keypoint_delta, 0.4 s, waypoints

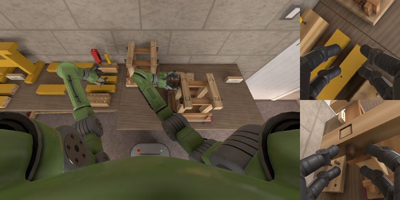R 166 573 425, 88 43 22, -3 50 -87, 35, tips 18 -22 146, 18 29 147, -18 23 147, -18 -23 146. L -332 613 486, 25 83 50, 60 27 -75, 27, tips 19 21 147, 18 -21 147, -18 -21 147, -18 21 147. Base. Head 0 63. Camera 812, 0 89 45, 100 0 0

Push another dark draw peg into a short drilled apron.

R456448486501502496501498504t500500501i500495500m500500500r500501500 L549508499486503505506489511t500500500i500501500m500500500r500500500 B500500500
